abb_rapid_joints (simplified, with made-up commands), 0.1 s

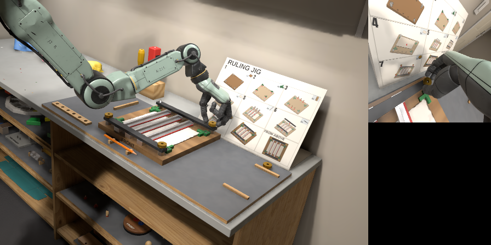R joints 16 33 79 -23 -84 38, 719 -250 845, -2 1 -100, 54 -84 -2, 28, tips 20 33 148, 31 80 150, 8 80 150, -13 52 68. Torso joints 591. Base. Camera -349 -937 1406, 72 55 -42, 65 -75 12
MoveAbsJ [15.9,32.7,79.2,-23.4,-84.0,37.9], v10, fine, tool0;
g_MoveTo 27.5;
Set_thumb [20.0,33.1,148.4];
Set_index [30.6,79.6,150.1];
Set_middle [7.5,79.9,150.1];
Set_ring [-13.4,52.0,67.8];
Set_torso [591.0];
Set_base [0.0,0.0,0.0];

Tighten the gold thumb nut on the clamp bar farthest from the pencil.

MoveAbsJ [19.5,30.5,83.1,-12.0,-79.5,18.9], v500, fine, tool0;
g_MoveTo 28.4;
Set_thumb [20.2,32.5,148.4];
Set_index [30.6,79.9,150.1];
Set_middle [7.5,80.3,150.0];
Set_ring [-13.4,50.0,70.8];
Set_base [0.2,0.0,0.0];
